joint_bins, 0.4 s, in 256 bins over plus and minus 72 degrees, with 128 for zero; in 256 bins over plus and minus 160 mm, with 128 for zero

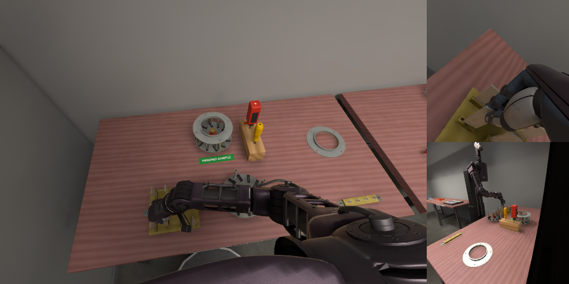R joints 26 16 -76 91 41 -47 -19, 304 114 95, 0 0 -100, 9 100 0, 0, tips 12 32 105, 19 42 106, 5 45 105, -8 34 55, -18 33 49. Torso joints 909. Base. Head -14 56. Camera 119 -18 797, 54 -13 -83, -23 -97 0

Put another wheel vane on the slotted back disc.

136 133 134 160 130 101 144 0 129 133 126 128 126 128 128 125 127 128 128 126 128 128 126 128 128 128 128 128 128
